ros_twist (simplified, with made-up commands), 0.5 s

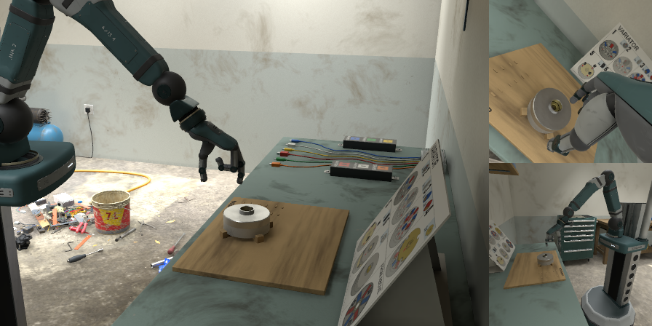R 582 -19 966, 1 0 -100, 100 -7 1, 47, tips 15 4 125, 15 89 125, 6 44 74. Base. Camera 773 -1189 1382, -11 95 -31, 99 12 0

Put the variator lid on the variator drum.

twist: {linear: {x: -0.027, y: 0.001, z: 0.012}, angular: {x: 0.00, y: 0.00, z: 0.02}}
gripper: {position: 0.048}
thumb: {thumb_x: 0.000, thumb_y: 0.000, thumb_z: 0.000}
index: {index_x: 0.000, index_y: 0.000, index_z: 0.000}
middle: {middle_x: 0.000, middle_y: 0.000, middle_z: 0.000}
cmd_vel: {linear: {x: 0.000, y: 0.000}, angular: {z: 0.000}}
